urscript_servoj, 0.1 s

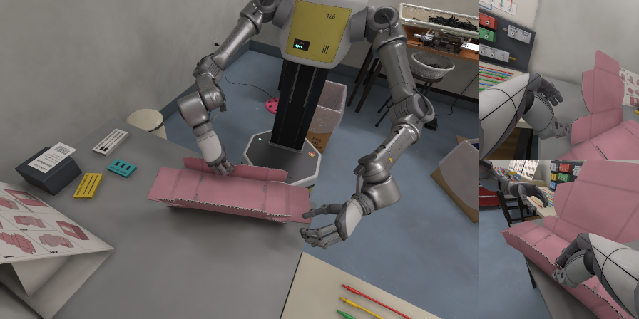R joints 48 30 -26 79 68 -73 10, 743 -135 851, -25 35 -90, 86 52 -4, 0, tips 17 44 134, 23 59 136, 7 55 134, -11 51 130. L joints 55 36 -45 61 103 -21 17, 875 146 881, 17 -84 -51, -98 -7 -21, 48, tips 13 -19 134, 25 -83 135, 7 -83 136, -11 -83 131. Torso joints 672. Base. Camera 1254 47 1484, -65 -19 -74, -34 94 6
servoj([0.8323, 0.5250, -0.4476, 1.3785, 1.1923, -1.2702, 0.1721]) # right
rq_move(255) # right
set_thumb([0.017, 0.044, 0.134]) # right
set_index([0.023, 0.059, 0.136]) # right
set_middle([0.007, 0.055, 0.134]) # right
set_ring([-0.011, 0.051, 0.130]) # right
servoj([0.9581, 0.6356, -0.7884, 1.0621, 1.7913, -0.3737, 0.2909]) # left
rq_move(137) # left
set_thumb([0.013, -0.019, 0.134]) # left
set_index([0.025, -0.083, 0.135]) # left
set_middle([0.007, -0.083, 0.136]) # left
set_ring([-0.011, -0.083, 0.131]) # left
set_torso([0.672])
set_base([0.000, 0.000, 0.0000])

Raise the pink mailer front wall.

servoj([0.8395, 0.5193, -0.4559, 1.3472, 1.1980, -1.2713, 0.1486]) # right
set_thumb([0.019, 0.072, 0.120]) # right
set_index([0.021, 0.040, 0.128]) # right
set_middle([0.006, 0.049, 0.131]) # right
set_ring([-0.011, 0.049, 0.130]) # right
servoj([0.9592, 0.6315, -0.7836, 1.0545, 1.7952, -0.3791, 0.2830]) # left
rq_move(139) # left
set_thumb([0.013, -0.018, 0.134]) # left
set_index([0.025, -0.082, 0.135]) # left
set_base([0.000, 0.000, 0.0003])
